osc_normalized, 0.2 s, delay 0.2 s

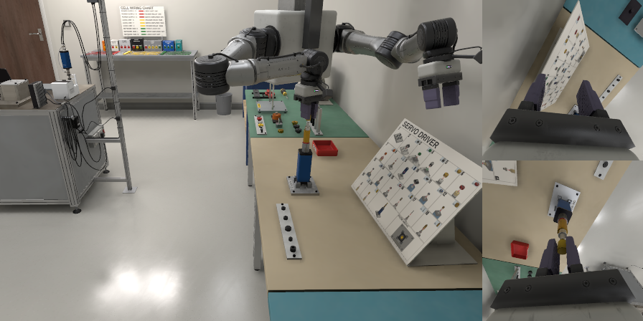R 353 -205 279, 0 0 -100, -1 -100 0, 15. L 713 -75 388, 36 -3 -93, -13 -99 -2, 55. Base. Camera 1200 -979 633, -78 47 -42, 51 86 0

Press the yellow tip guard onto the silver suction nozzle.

[0.001, -0.001, -0.055, 0.000, 0.000, 0.000, 1.00, 0.000, 0.000, 0.000, 0.000, 0.000, 0.000, -0.17, 0.000, 0.000, 0.000]
